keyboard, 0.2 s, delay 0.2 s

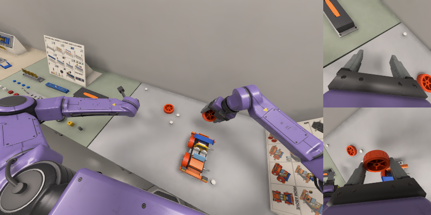R 238 502 344, -23 93 29, 79 35 -51, 68. L -192 565 468, -25 70 67, 94 0 35, 78. Base. Camera 1522, 0 79 62, 100 0 0

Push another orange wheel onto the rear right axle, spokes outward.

R> d12 f4 s31 i9 q13 j6 x10
